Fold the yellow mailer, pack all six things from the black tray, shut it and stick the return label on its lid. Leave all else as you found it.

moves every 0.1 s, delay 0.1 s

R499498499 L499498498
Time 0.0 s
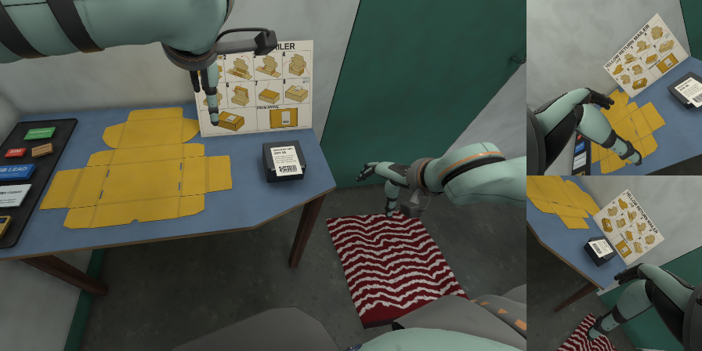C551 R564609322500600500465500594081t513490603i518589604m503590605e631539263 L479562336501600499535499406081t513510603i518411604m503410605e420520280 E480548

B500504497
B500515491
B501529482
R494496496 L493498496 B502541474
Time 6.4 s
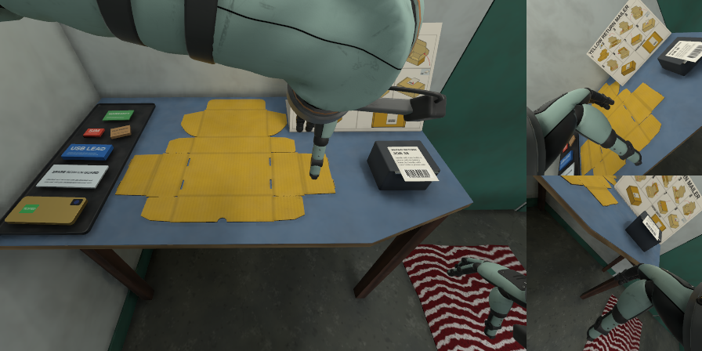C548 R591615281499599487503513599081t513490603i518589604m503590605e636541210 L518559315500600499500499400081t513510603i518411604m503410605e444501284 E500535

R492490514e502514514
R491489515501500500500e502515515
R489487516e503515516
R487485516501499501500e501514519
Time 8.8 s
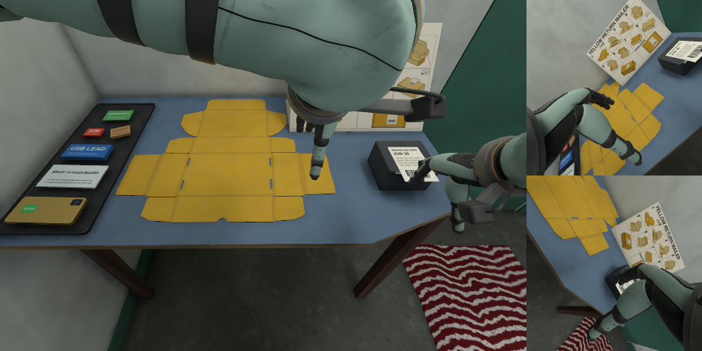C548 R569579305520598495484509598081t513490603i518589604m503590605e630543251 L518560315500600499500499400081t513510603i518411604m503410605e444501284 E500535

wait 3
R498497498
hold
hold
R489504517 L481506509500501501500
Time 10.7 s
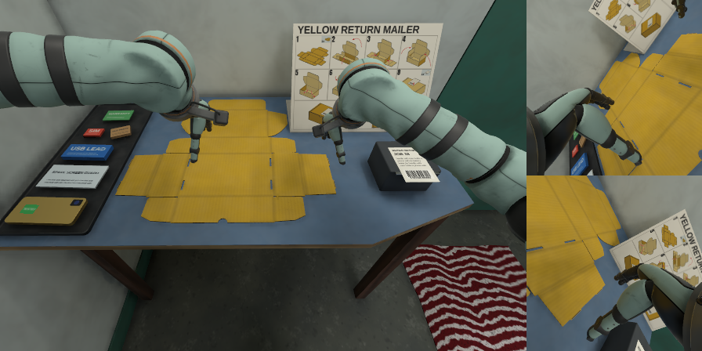C548 R539596359520598493483510598081t513490603i518589604m503590605e589566291 L466582345489599496492495400081t513510603i518411604m503410605e405524284 E500535

R481520534 L460515521500502502500
R488528522 L460515522500502502500
R494534511 L461515522500502503500
R498528504 L462514522500501503500
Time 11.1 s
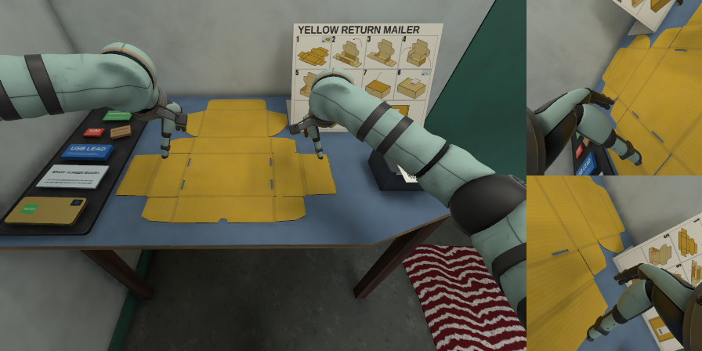C548 R533609370520598494483510598081t513490603i518589604m503590605e577570294 L447589355486599495489493401081t513510603i518411604m503410605e399531282 E500535

R501518500 L462514522500501503500
R501508498 L461515522500502502500
R501502498501500500500 L461516521500502502500
L466521518500502503500
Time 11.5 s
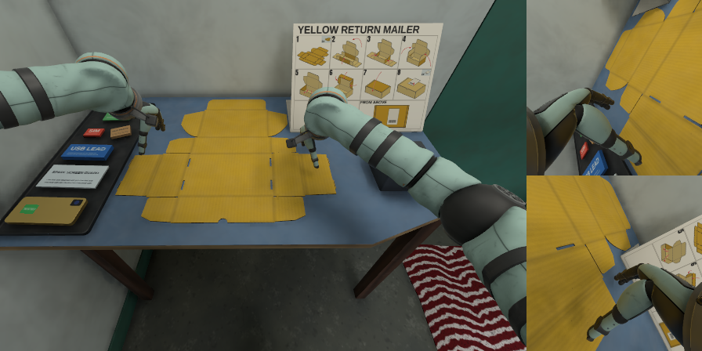C548 R533614371520598495483509598081t513490603i518589604m503590605e577573293 L429597365482598494487492401081t513510603i518411604m503410605e396538281 E500535

L474527515
L486534509
L496537502e507519507
L501523499
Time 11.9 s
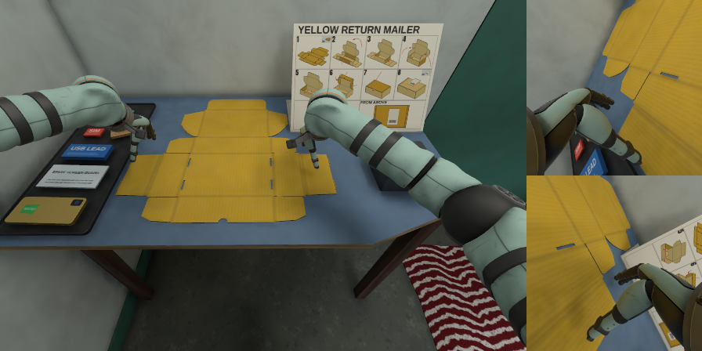C548 R533614371520598495483508598081t513490603i518589604m503590605e577573293 L422612370481598494486491401081t513510603i518411604m503410605e398546283 E500535

L501506498
hold
R500498498
hold
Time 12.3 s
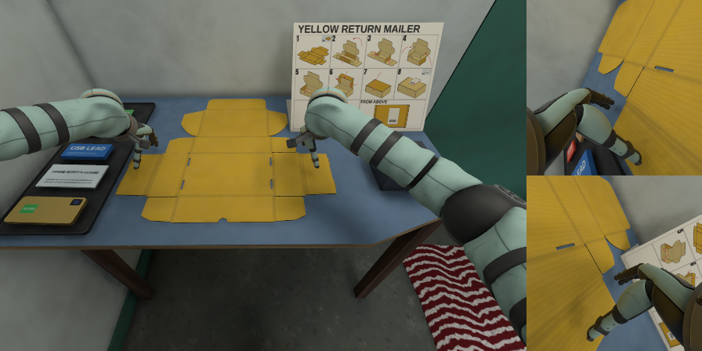C548 R533614370520598495483508598081t513490603i518589604m503590605e577573293 L421614369480598494486492401081t513510603i518411604m503410605e398547284 E500535

hold
L502497499
R502498498 L502496498
hold
hold
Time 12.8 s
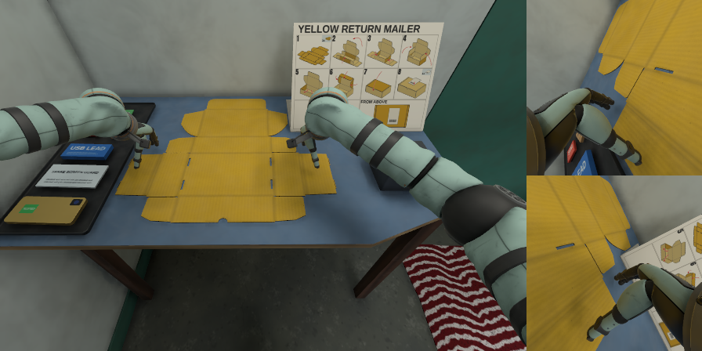C548 R533614370520598495483508598081t513490603i518589604m503590605e578573293 L422614369480598494486492401081t513510603i518411604m503410605e398546283 E500535

hold
R500500499 L501499499
R500502499 L501502499
R499503498 L501503498
R499503498 L501503498
